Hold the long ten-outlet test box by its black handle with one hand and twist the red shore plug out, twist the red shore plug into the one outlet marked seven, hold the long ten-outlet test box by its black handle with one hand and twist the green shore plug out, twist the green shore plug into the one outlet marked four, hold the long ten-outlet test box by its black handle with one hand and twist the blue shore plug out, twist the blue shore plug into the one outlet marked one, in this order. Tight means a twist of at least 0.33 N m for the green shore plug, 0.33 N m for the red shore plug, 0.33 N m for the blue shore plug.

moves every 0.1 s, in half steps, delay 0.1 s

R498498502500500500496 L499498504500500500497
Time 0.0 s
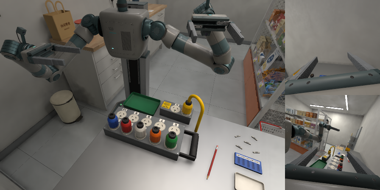C541 R424572395599507489490490401128e345631457 L558546364488507401401499512128e615610440

R504506497503504504500 L495486493497500505500
R512518488508512511494 L488468476490502512496
R521532478516518520500 L480446455481506522500
R525542469521524525494 L473430440475508531495
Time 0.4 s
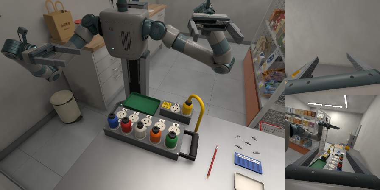C541 R426575393598513485485493401118e344630458 L557542361487502401401493513121e614608439

R528546465521526529500 L470418432471510533500e479500461
R528548465521528529494 L465414429469514534495e469504451
R526550465521530529500 L460414434467518532500
R527550467521530529494 L457418439466522528495
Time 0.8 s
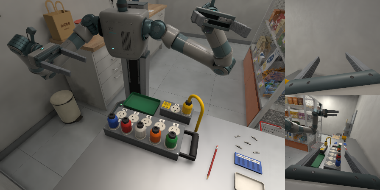C541 R430582388592529474473501404106e341625457 L553530350482486403404479520111e612608434

R527548467521530529500 L452428448468528524500
R527548467521528529495 L447438454469532518494
R527548467523528528500 L445456463472536513500e458538467
R525548469524528530494 L442472470473540507495e473526483
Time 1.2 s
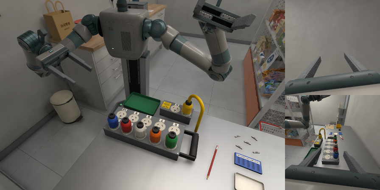C541 R435591381581547464456508410095e340618453 L545519340471467410413471539100e605611425

R525546469524528530500 L441492478478544502500e504506510
R523546472522528531494 L445510485483546495496e543468539
R520538476519524525500 L456518494491538494500e562440552
R514526485511518518500 L473520499497526492500e562432552
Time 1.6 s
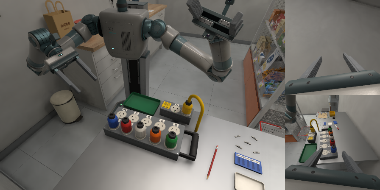C541 R440600375563567460439510421083e346608443 L534519335448457427427478565091e607610428

R506516491508512511500 L484516501499516494500e548434540
R503512495505508507500 L482516503501514494500e541434535
R503510493505508507500 L484514503501512494500e541424537
R505510495505506507500 L488512500501510494500e539412536
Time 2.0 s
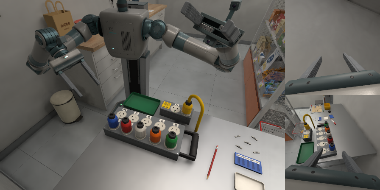C541 R441602373557572460434510425083e348606441 L532521335440458431432480571091e613602433

R505510495505506507500 L489506494501506496500e539396536
R505508495505506507500 L489508498501508496500e531384535
R503510495505508507494 L491514506503510493496
R503510495505508507500 L494520511505510491500
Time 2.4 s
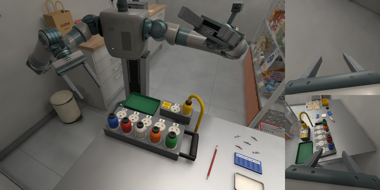C541 R443605372551576460431510429081e351603438 L530523333435460435436481574087e621581441

R506510497505506507500 L496524511505508493500
R506508497503506508500 L493522507505508493500
R503508495503506508500 L490522504505508493500
R503508495505506505500 L490520502505508491500
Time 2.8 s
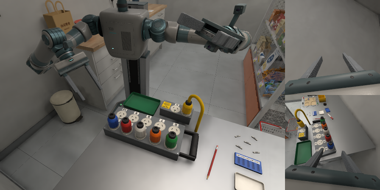C541 R444607371547579460428509431077e353602436 L529527334431464437438482577087e622576444

R503508495505506505500 L490520504505508493500
R504508497505506505500 L490520504505508493500
R504510497505508507495 L490520504507508493496
R509514492508510511500 L488528502508510488500
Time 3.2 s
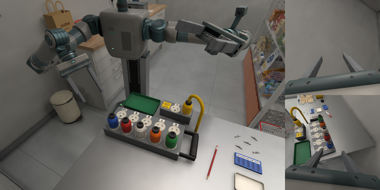C541 R444609370542582461425508435072e356600434 L528531334427470439442482579085e622576443

R514522485511516516500 L486546500513514481500
R517532481516520522494 L484564499518518476496
R521538478519524525500 L486580498525520471500
R519538478519524525500 L487590498529518468497e490496479
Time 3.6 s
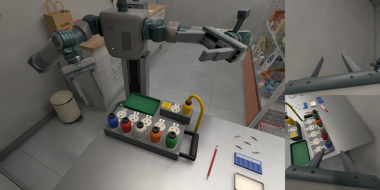C541 R447614366529589465418505443066e364595428 L526540333418484445447481583079e621576442

R515530483516520522500e546476476 L493592497533516466500e490494477
R508518490511516514500e541470479 L500592498533514466497
R504508497 L504592499535510465500
R500500500501504504497 L512592498535508465497
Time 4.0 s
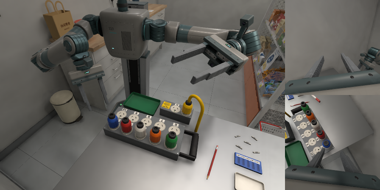C541 R449618364517594470412501452066e372590424 L525556333413510451451475583073e620575438

R498498502500500502497 L518590499537504465500
L524588500537502465497
L531584501537498467500
L537582502535496467497
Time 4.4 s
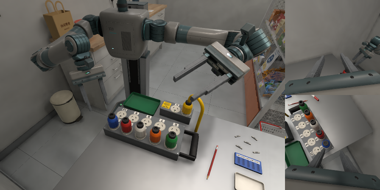C541 R449618363516594470412500453063e372589424 L528570332416533457447469579067e618575435

L541578501535496467500
L545574504535494467497
L549570503537490467500
L552564507535488467500
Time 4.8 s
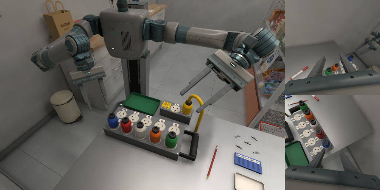C541 R449618363516594470412500452063e372589424 L536583332425556464439464571061e616574431

L556558508535488467500e478486469
L561556510535486467495e481486473
L563550511535484467500e478486469
L563546513533482468500e478486469
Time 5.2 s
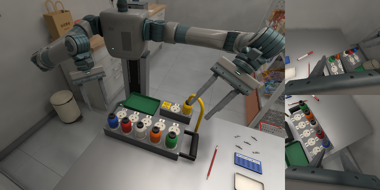C541 R449618363516594470412500452063e372590424 L546594333440575473427463558056e613572427

L564542515533480468500
L562542516531480470496
L555546515528482473500
L545560512522486478500
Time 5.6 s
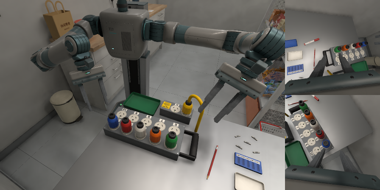C541 R449618363516594470412500452063e372590424 L558603335458590484414468540052e610570423

L530584509
L516608507
L507620505
R501498504 L501614504
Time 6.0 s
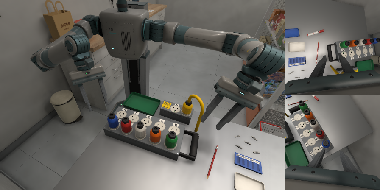C541 R449618363516594470412500452063e372590424 L562617335464593488411470536052e610572423

L498588502
L498558502
L499528504
hold
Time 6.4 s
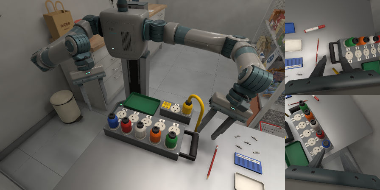C541 R450618364516594470412500452063e372590424 L562632335464593488411471536052e612577425

L499500504
R498498502
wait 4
R499496504 L497494505
hold
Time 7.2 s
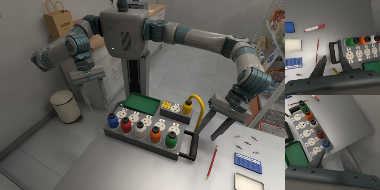C541 R450618363516594470412500452063e372590424 L562633336464593488411471536052e612577425

R497496505 L497494505
hold
hold
hold
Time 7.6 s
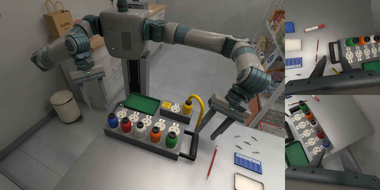C541 R449618364516594470412500452063e372589424 L562632336464593488411471536052e612577425

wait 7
L494512501
L487532498
L479556496
L474572492
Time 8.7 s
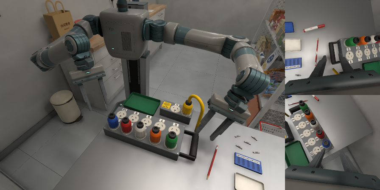C541 R449618364516594470412500452063e372589424 L561636336464593488411471536052e611578424

L474574492e487514482
L475568494
L477558494
R499498504 L477554496
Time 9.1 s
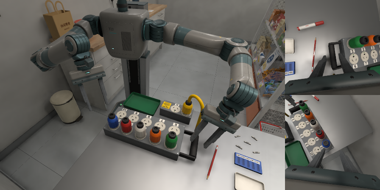C541 R449618364516594470412500452063e372589424 L556648334464593488411470536052e609581422

L481546495
L483538497
L490522500
hold
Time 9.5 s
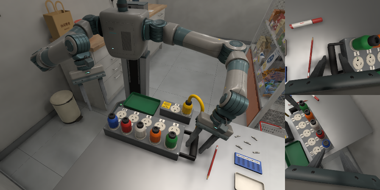C541 R449618364516594470412500452063e372589424 L554656333464593488411470536052e608583420

hold
L498496502500498498460
L498496502500500498460
L498496502500500500460
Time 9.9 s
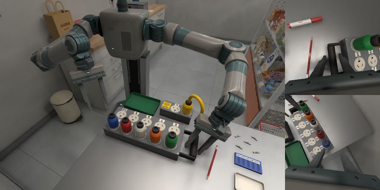C541 R449618364516594470412500452063e372589424 L553657333465593488411471535040e608583420

L498496502500500500500
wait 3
L483496507
L466498514
L441498525
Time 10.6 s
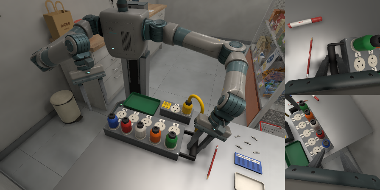C541 R450618364516594470412500452063e372589424 L552657333465593488411471535030e608583420

L424498532
R496498503 L417498535500500500500
L415498535
L415498535
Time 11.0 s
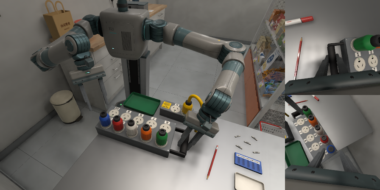C541 R449618364516594470412500452063e372589424 L542657337466593487410472534030e607583420

L415498535
L419498537502502502500
L425500534e482500479
R497498505 L438500529
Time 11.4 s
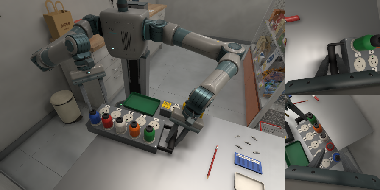C541 R450618364516594470412500452063e372589424 L529657342466593486410472533030e605584417

L453500522
L474500515
L489500508
hold
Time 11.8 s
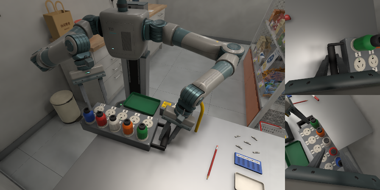C541 R449618364516594470412500452063e372590424 L523657345466593486410472533030e604583415

hold
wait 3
R497520496
R496546490500498498500
R494572487500496498500
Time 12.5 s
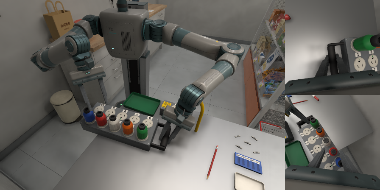C541 R449619363516594470412500452063e372590424 L523657345466593487410472533030e604583415

R494584487
R497586492498496500500
R498582498
R498570502
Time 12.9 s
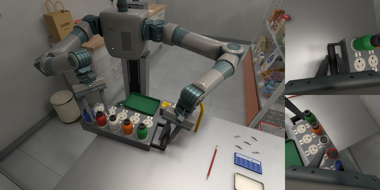C541 R449635361517594470413500450063e371600426 L523657345466593487410472533030e604583415

R498556502
R498534502
hold
hold
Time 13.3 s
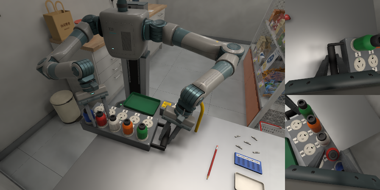C541 R449643361517594470413500450063e370604428 L523657345466593487410472533030e604583415

R499498504500500500460
R499498504500500500460
R498498502500500500460 L499500504500502502500
R498498502500500500490
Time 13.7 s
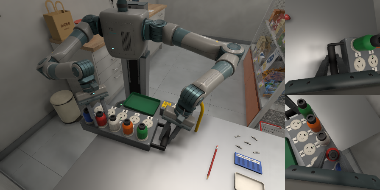C541 R449643361517594470413500450047e370604428 L523657345466593487410472533030e604583415

R498498502500500500490
R498498502500500500490
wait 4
R498498502500490500500
R501498504500480500500
R501498504500466500500
R501498504500456500500
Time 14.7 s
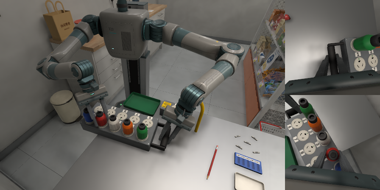C541 R449643361519594471417500444047e369604428 L523657345466593487410472533030e604584415

R501498504500452500500
R501498504500450500500
R501498504500452500500
R501498504500458500500
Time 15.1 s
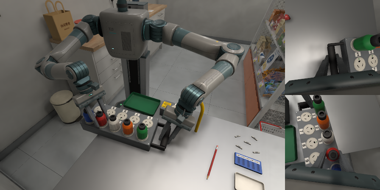C541 R449643361525594477433500426047e368603428 L523657345466593487410472533030e604584415

R499498504500466500500
R499498504500474500500
R499492504
R499486504
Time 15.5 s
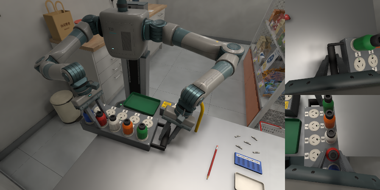C541 R449643362529594482447500415048e368602428 L523657345466593487410472533030e604584415

R498482502504492497500
R498478502
R499474504500494498500 L499500504
R501474506494496501500
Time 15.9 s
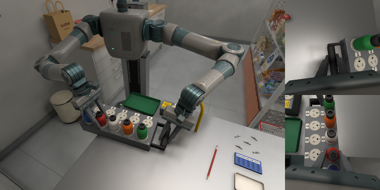C541 R449643361529594483448500415047e368602428 L522657345465593487410471533030e604584416

R499476506498508498500
R499480504503516493500
R499480504501504496500
R499484504496488501500
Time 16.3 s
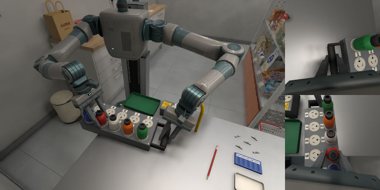C541 R449641362529594482443502418047e368601428 L522657345465593487411470533030e604584416

R498484502496494501500
R498484502502510498500
R499484506499502496500
R499484506496490501500
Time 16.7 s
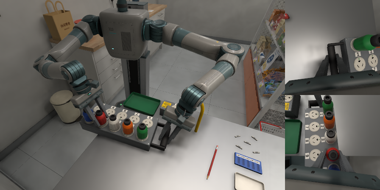C541 R449641361528594482444501417047e368600427 L522657345464593488410470533030e604584416

R499484504498494500500
R498490502504510497500
R499494504504502499500
R499500506496488503500
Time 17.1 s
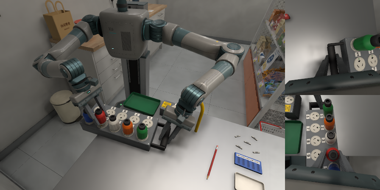C541 R449638361529594481443501418047e368599427 L523657345465593487410471533030e604583415

R499496506496486503500
R499494504500500500500
hold
R499494504504504497500
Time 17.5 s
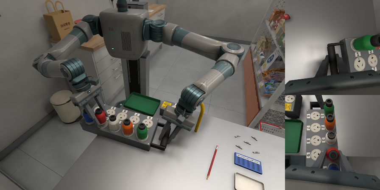C541 R449638361529594481446499416047e368599427 L523657345465593487410471533030e604584415

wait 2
R498498502500500500500
hold
R498486502
R498462502e507486495
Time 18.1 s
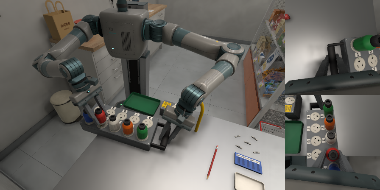C541 R449638362529594481445500416047e368599427 L522657345465593487410471533030e604584415

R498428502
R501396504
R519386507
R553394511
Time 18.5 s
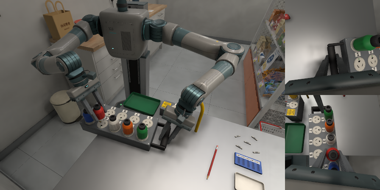C541 R449629362529594481445500416047e368594426 L522657345465593487410471533030e604583415

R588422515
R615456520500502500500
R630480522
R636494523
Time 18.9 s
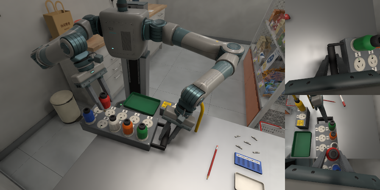C541 R461614363529594482445501416047e378584421 L522657345465593487410471533030e604583415

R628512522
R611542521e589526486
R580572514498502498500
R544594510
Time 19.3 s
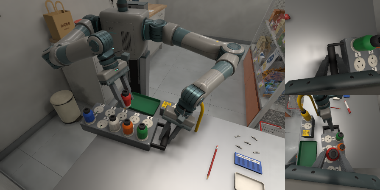C541 R483616367528594481445500417047e394583417 L522657345465593487410471533030e604583415

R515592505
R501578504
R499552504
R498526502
